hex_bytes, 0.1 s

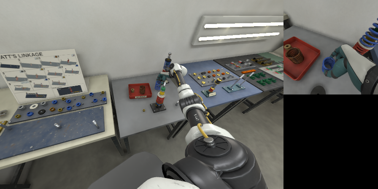R 178 553 662, -40 91 -13, -30 1 95, 32, tips 15 11 124, 16 73 126, 6 44 67, -10 40 59, -21 40 54. Base. Head -32 43. Camera 636, 3 74 68, 100 -5 0

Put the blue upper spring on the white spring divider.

8907F772A800800800D118008008008008008008008007EC800800800800800800800800800800800
